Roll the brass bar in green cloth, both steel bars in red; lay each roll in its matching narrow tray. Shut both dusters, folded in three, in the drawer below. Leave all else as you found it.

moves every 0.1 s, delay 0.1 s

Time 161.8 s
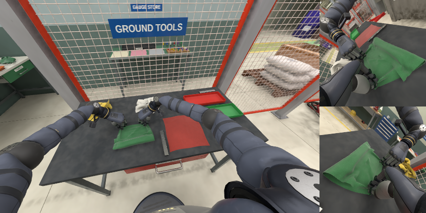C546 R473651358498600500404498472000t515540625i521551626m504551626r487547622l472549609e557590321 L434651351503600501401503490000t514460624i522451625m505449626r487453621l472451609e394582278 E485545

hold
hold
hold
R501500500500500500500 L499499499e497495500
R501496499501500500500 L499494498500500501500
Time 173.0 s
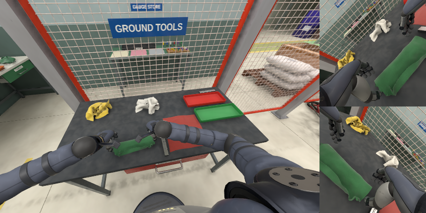C546 R487640331500600500456500590052t515513624i521581625m504580625r487581621l473583609e578609301 L434640316500600500503500400052t515487624i521420625m504420625r488419622l472417609e372586241 E485545

hold
R499504500500502500500t500502500m500499500r500499500l500499500 L501503501500498500500t500498500r500501500l500502500
R498508501500504500500t500506500i500497500m500498500 L502507502501496500500t500494500i500503500m500501500
R497511502501505500500t500501500i500499500m500499500e495503498 L502511502501495500500t500499500i500501500m501500500l500501500
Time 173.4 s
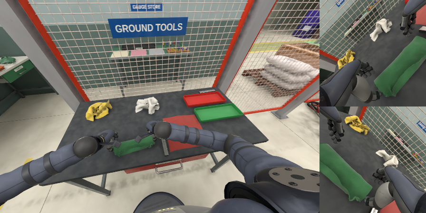C546 R487642331500600500458500591050t515515624i521580625m504580626r487580621l473582609e577610300 L435641317500600501506501400050t515485624i521420625m504420625r488420622l472419609e373588242 E485545

R497511501501505500500i500499500l500499500 L502512501501494500500i500501500m500502500
R499511501501505500500 L501511501501495500500m500501500
R500511500 L501511500500497500500
R500510500501501501500 L501510500
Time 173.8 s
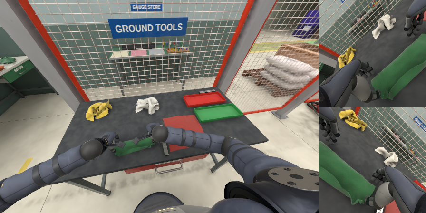C546 R486647331500600501464499593049t515515624i521579625m504579626r487580621l473581609e575612299 L435647318500600502513502401049t515485624i521421625m504421625r488420622l472418609e375591242 E485545

R500509500 L500509500
R500508500500500500500 L500508500
R500507500 L500508500
R500506500 L500506500
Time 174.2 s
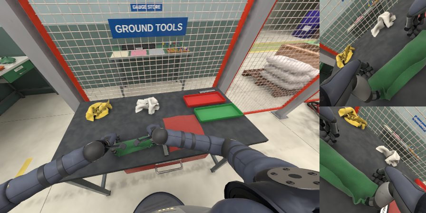C546 R486650331499600502465498594049t515515624i521579625m504579626r487580621l473581609e575613298 L435650318500600502513502401049t515485624i521421625m504421625r488420622l472418609e375593242 E485545

R500504500 L500504500
hold
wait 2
Rt500504500i500496500m500495500r500496500l500496500 Lt500496500i500504500m500504500r500504500l500504500
Rt500505500i500495500r500495500l500495500 Lt500495500i500505500m500505500r500505500
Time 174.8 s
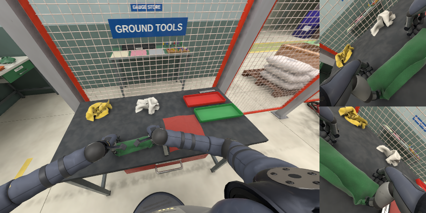C546 R486652331499600502465498594049t515515624i521579625m504579626r487580621l472581609e575613297 L435652318500600501513501401049t515485624i521421625m504421625r488420622l472419609e376593242 E485545

Ri500495500m500495500r500495500 Li500505500m500505500r500505500l500504500
R500502500t500504500i500495500m500495500r500495500l500495500 Lt500496500i500505500m500505500r500505500l500504500
Rt500504500i500495500m500495500r500495500l500495500 Lt500496500i500505500m500505500r500505500l500505500
Ri500495500m500495500r500495500l500495500 Li500505500m500505500r500505500
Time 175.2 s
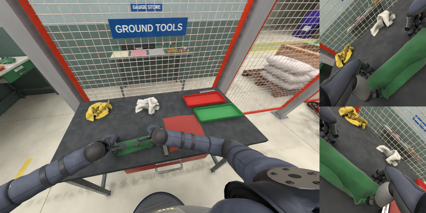C546 R486652331499600502465498594040t515518624i521574626m504573626r487574622l472576609e575613298 L435652318500600501513501401040t515481624i521427625m504426625r488426622l472423609e376593242 E485545

Rt501504500i500494500m500495500r500495500l500495500 Lt500496500i500505500m500505500r500505500l500505500
Rt501504500i500494500m500495500r500495500l500495500 Lt500496500i500505500m500505500r500505500l500505500
Rt501505500i500494500m500494500r500495500l500495500 Lt500496500i500505500m500505500r500505500l500505500
Ri500494500m500494500r500495500l500495500 Lt500495500i500505500m500505500r500505500l500505500
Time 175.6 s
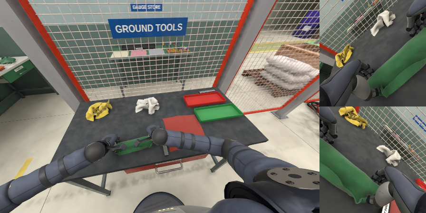C546 R486652331499600502465498594030t515521624i521566626m504566626r487567622l472569609e575613298 L435652318500600501513501401028t515477624i521434625m504434625r488433622l472430609e376593242 E485545

Rt500505500i500494500m500494500r500495500l500495500 Lt500495500i500505500m500505500r500505500l501506500
Rt500505500i500494500m500494500r500495500l500495500 Lt500495500i500506500m500505500r500505500l501506500
Rt500505500i500494500m500494500r500495500l500495500 Lt500495500i500506500m500505500r500505500l500506500
Rt500505500i500493500m500494500r500495500l500495500 Lt500495500i500506500m500505500r500505500l500505500
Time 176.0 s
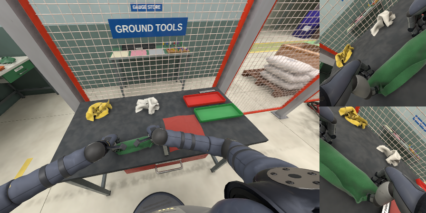C546 R486651331499600502465498594018t515526624i521559626m504559626r487561622l472562609e575613298 L435652318500600501513501401018t515472624i521440626m504439625r488439622l473437609e376593242 E485545

Rt500505500i500493499m500494499r500495500l500495500 Lt500495500i500506500m500505500r500505500l500505500
Rt500506500i500492499m500494499r500495500l500494500 Lt500495500i500507500m500505500r500505500l500506500
Rt500506500i500493499m500494500r500495500l500494500 Lt500495500i500507499m500505500r500505500l500506500
Rt500506500i500494499r500495500l501494500 Lt500494500i500509498m500506500r500505500l500506500
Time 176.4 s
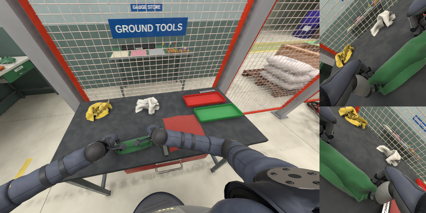C546 R486651331499600502465498594006t515531624i521552626m504551625r487555622l472556609e575613297 L435652318500600501513502401007t515467625i521445627m504445626r488445622l472444609e376593242 E485545

Rt500506500m500496500r500495500l501494500 Lt500494500m500506500r500505500l500506500
Rt500507500r500495500 Lm500507499r500505500
Rt501511497i499494498m500496498r500496500 Lt501488497i499508498m500504498r500504500
Rt503524491i498486494m501492496 Lt503474490i498515494m501508495
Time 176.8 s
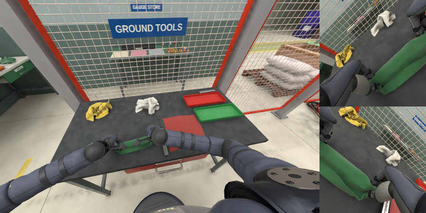C546 R486651332499600502465498594002t515533626i522550626m504549626r487550622l473550610e575613298 L435651318500600502513502401003t515467626i522448626m504449627r488450622l472450610e376593242 E485545

Rt504536483i497479490m501489494 Lt504462482i497521490m501511493
Rt504538481i496478489m502489494 Lt505461480i497523489m501513493
Rt504537482i494479490
hold
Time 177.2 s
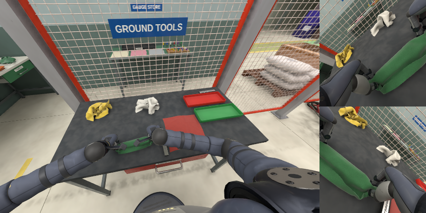C546 R486651331499600502465498594000t515536625i522550626m504547625r487547622l473549609e575613297 L435651318500600502513502401000t515464625i521449626m501450626r488453622l472451609e376593242 E485545

Li497523489
hold
hold
Lt505463481
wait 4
R501500500 L499499500
R501498500 L499498500
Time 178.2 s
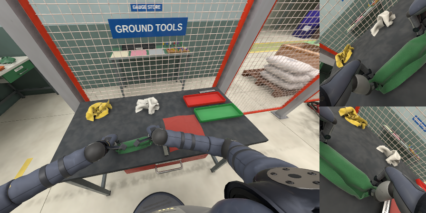C546 R486651331499600502465498594000t515536625i522550626m503546625r487547622l473549609e575613297 L435651318500600502513502401000t515464625i522449626m501450626r488453622l472451609e376593242 E485545

R500496500 L500496500
R500494500 L500493500
R500493500 L499492500
R501493500 L500492500
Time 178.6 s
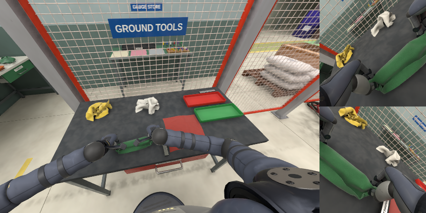C546 R486650331499600502465498594000t515536625i522550626m503546625r487547622l473549609e575613297 L435650317500600501513501401000t515464625i522449626m501450626r488453622l472451609e376593241 E485545

R501492500 L500492500
R501492500 L500492500
R500493500 L499493500
R500494500 L499494499
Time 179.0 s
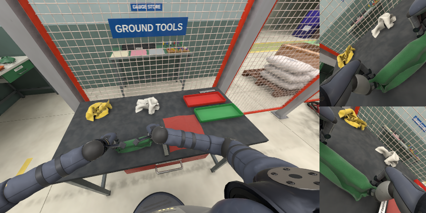C546 R486647331499600502465498594000t515536625i522550626m503546625r487547622l473549609e575612298 L436647317500600501513501401000t515463625i522449626m501450626r488453622l472451609e375592242 E485545

hold
L500498500
hold
hold
R501498500
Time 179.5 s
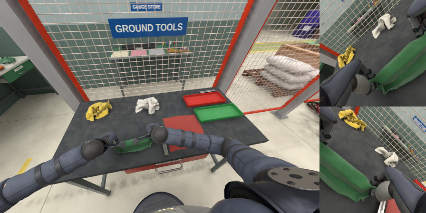C546 R486646331499600502465498594000t515536625i522550626m503546625r487547622l473549609e575612298 L436646318500600501513501401000t515463625i522449626m501450626r488453622l472451609e375592242 E485545

hold
hold
hold
hold
hold
Ri496478489
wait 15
R501495501 L499495500501499500500e498495502
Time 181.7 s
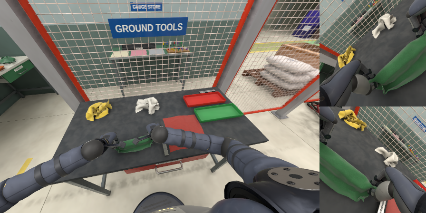C546 R486647331499600502465498594000t515537625i522551626m503546625r487547622l473549609e575612298 L436646318500600501513501401000t515463625i522449626m501450626r488453622l472451609e375592242 E485545

R501491503500499500500 L499491501501498500500
R500489506500498500500 L500489503500498500500
R500488508500498500500 L501489503500498500500
R500489510500497500500 L501489504500497500500
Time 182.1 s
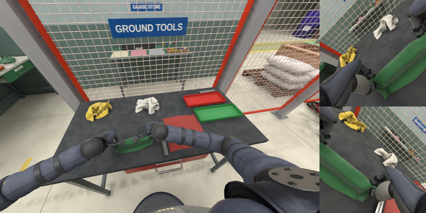C546 R486643333500600502463498593000t515537625i522551626m503546625r487547622l473549609e575611300 L435643319499600502516502401000t515463625i522449626m501450626r488453622l472451609e375590244 E485545

R500491511500496500500 L501490505500496500500
R501493512500495500500e505490509 L501492505500495500500
R501493513500494500500 L502493505500494500500
R501493515500494500500 L503494506500494500500
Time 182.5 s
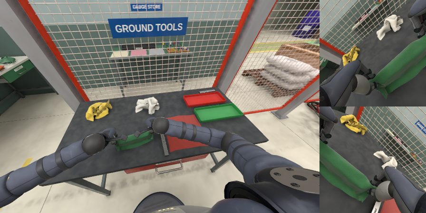C546 R485640338500600502456499590000t515537625i522551626m503546625r487547622l473549609e576607304 L436640321499600502524502403000t515463625i522449626m501450626r488453622l472451609e377591247 E485545

R500494517500494501500 L504495507500494500500
R500495519500493501500 L504495507500493500500
R500495520500493500500 L504495507500493500500
R500495521501493500500 L505495508501494500500
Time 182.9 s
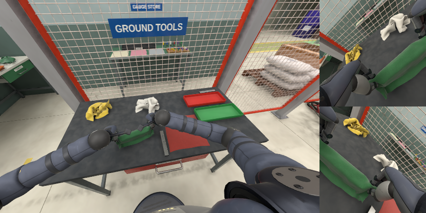C546 R485639345499600501448499586000t516537625i522551626m503546625r487547622l473549609e577604306 L438639324499600501532501405000t515463625i522449626m501450626r488453622l472451609e380593251 E485545

R500495522501494501500 L505496508501494500500
R500496520500495501500 L505497507500495500500
R501497515500496500500 L504498505500496500500
R501497508 L502499502
